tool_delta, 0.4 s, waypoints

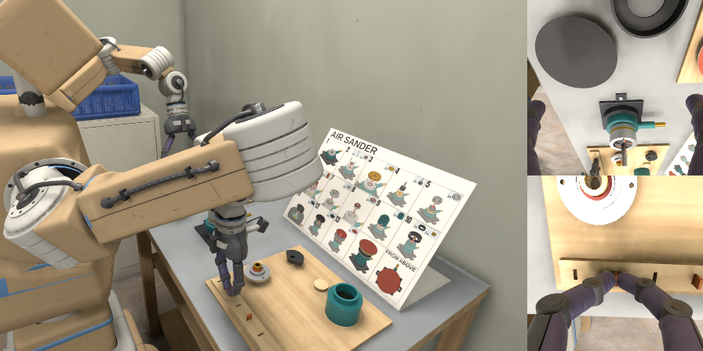R -45 490 527, -1 100 0, 55 1 -83, 0, tips 0 -8 147, 0 9 148. L -209 388 916, 19 94 -28, 83 0 55, 126, tips 0 75 146, 0 -74 147. Base. Camera 524, 2 41 91, 100 -5 0

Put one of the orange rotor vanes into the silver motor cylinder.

R500500496500500500501t500506496i500491495 L500500500t500500500i500500500 B500500500
